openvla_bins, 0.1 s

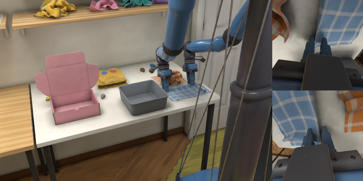R 346 -50 1699, 12 96 25, -34 -20 92, 23. L 180 -10 1641, 12 96 25, 35 19 -92, 18. Base. Camera 1584, -3 -88 -48

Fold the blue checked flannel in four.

128 122 126 130 128 128 67 128 126 128 129 128 129 52 128 128 128
